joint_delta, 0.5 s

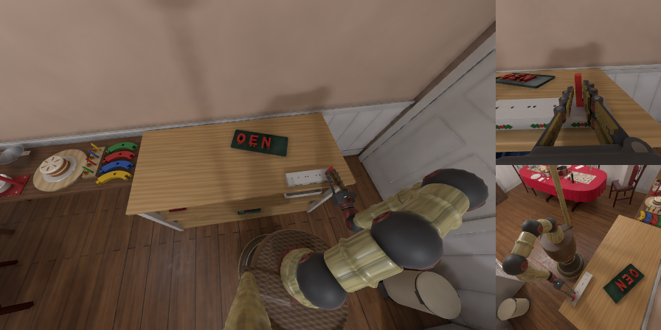R joints 46 48 35 106 114 89 -9, 547 -170 881, 93 35 -8, 35 -94 0, 20. Torso joints 253. Base. Camera 42 201 1728, 48 11 -87, 21 -98 0

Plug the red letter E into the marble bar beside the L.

R553438489502306474398540 B500500500
